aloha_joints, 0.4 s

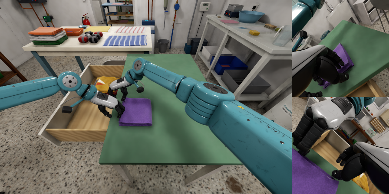R joints 87 -10 -79 35 108 -56 -56, 577 145 871, 0 15 -99, 3 99 15, 25, tips 15 26 125, 21 66 125, 4 67 125. L joints 89 52 -90 103 111 -52 -49, 472 146 869, 0 -7 -100, -3 100 -7, 24, tips 15 -27 124, 21 -66 125, 4 -66 125. Torso joints 241. Base. Head 0 46. Camera 176 0 1296, 70 0 -72, 0 -100 0
[1.555, 0.913, -1.574, 1.798, 1.940, -0.902, -0.860, 0.25, 0.015, -0.027, 0.124, 0.021, -0.066, 0.125, 0.004, -0.066, 0.125, 1.515, -0.172, -1.372, 0.613, 1.879, -0.986, -0.981, 0.26, 0.015, 0.026, 0.125, 0.021, 0.066, 0.125, 0.004, 0.067, 0.125, 0.241, 0.000, 0.000, 0.000, 0.002, 0.800]

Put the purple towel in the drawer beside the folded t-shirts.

[1.598, 0.925, -1.551, 1.820, 1.958, -0.944, -0.825, 0.25, 0.015, -0.027, 0.124, 0.021, -0.067, 0.125, 0.004, -0.067, 0.125, 1.571, -0.132, -1.433, 0.685, 1.961, -0.967, -0.940, 0.25, 0.015, 0.027, 0.125, 0.021, 0.066, 0.125, 0.004, 0.066, 0.125, 0.240, 0.000, 0.000, 0.000, -0.001, 0.800]
